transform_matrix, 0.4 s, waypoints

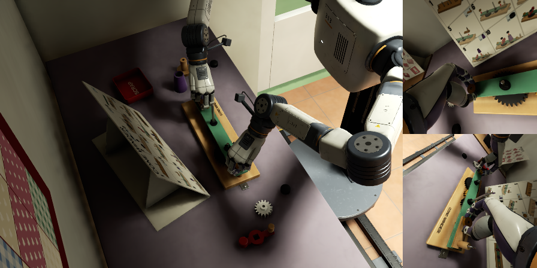R 524 -118 80, 13 -7 -99, 12 99 -6, 18, tips 15 31 124, 25 64 125, 5 64 125, -10 43 56, -22 42 51. L 526 157 70, 1 -1 -100, -94 -34 0, 19, tips 15 -29 124, 23 -62 125, 6 -63 125, -10 -43 55, -22 -42 51. Base. Camera 867 853 1252, -19 -57 -80, -92 39 -6
right matrix: -0.985 0.116 0.130 0.524 0.107 0.992 -0.071 -0.118 -0.137 -0.055 -0.989 0.080; gripper: 0.018; thumb: 0.015 0.031 0.124; index: 0.025 0.064 0.125; middle: 0.005 0.064 0.125; ring: -0.010 0.043 0.056; little: -0.022 0.042 0.051
left matrix: 0.340 -0.940 0.006 0.526 -0.940 -0.340 -0.006 0.157 0.008 -0.004 -1.000 0.070; gripper: 0.019; thumb: 0.015 -0.029 0.124; index: 0.023 -0.062 0.125; middle: 0.006 -0.063 0.125; ring: -0.010 -0.043 0.055; little: -0.022 -0.042 0.051
base: 0.000 0.000 0.000

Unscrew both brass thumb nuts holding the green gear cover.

right matrix: -0.770 -0.622 0.141 0.524 -0.623 0.781 0.044 -0.119 -0.138 -0.055 -0.989 0.080; gripper: 0.003; thumb: 0.017 0.057 0.114; index: 0.022 0.051 0.121; middle: 0.005 0.050 0.119; little: -0.021 0.041 0.051
left matrix: 0.912 -0.411 0.004 0.526 -0.411 -0.912 -0.002 0.157 0.004 0.000 -1.000 0.070; gripper: 0.004; thumb: 0.017 -0.048 0.118; index: 0.022 -0.053 0.122; middle: 0.005 -0.054 0.121; ring: -0.010 -0.044 0.055; little: -0.021 -0.041 0.052
